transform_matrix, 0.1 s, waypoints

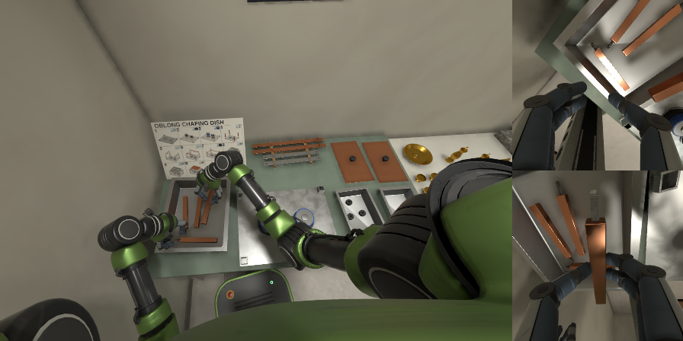R 485 81 161, -19 20 -96, -32 -94 -13, 14, tips 0 -15 144, 12 17 146, -12 16 147. L 353 212 198, -1 1 -100, 50 -87 -1, 29, tips 0 23 145, 12 -23 147, -12 -23 147. Base. Camera 108 -22 930, 51 -13 -85, -25 -97 0
right matrix: 0.927 -0.323 -0.191 0.485 -0.285 -0.938 0.199 0.081 -0.243 -0.130 -0.961 0.161; gripper: 0.014; thumb: 0.000 -0.015 0.144; index: 0.012 0.017 0.146; middle: -0.012 0.016 0.147
left matrix: 0.869 0.495 -0.005 0.353 0.495 -0.869 0.014 0.212 0.002 -0.015 -1.000 0.198; gripper: 0.029; thumb: 0.000 0.023 0.145; index: 0.012 -0.023 0.147; middle: -0.012 -0.023 0.147
base: 0.000 0.000 0.000

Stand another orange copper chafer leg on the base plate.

right matrix: 0.928 -0.322 -0.189 0.481 -0.288 -0.939 0.189 0.082 -0.238 -0.121 -0.964 0.164; gripper: 0.000; thumb: 0.000 0.010 0.131; index: 0.012 -0.003 0.137; middle: -0.012 -0.006 0.137
left matrix: 0.870 0.492 -0.003 0.348 0.492 -0.870 0.007 0.213 0.001 -0.008 -1.000 0.197; thumb: 0.000 0.023 0.146
base: -0.014 0.011 -0.046
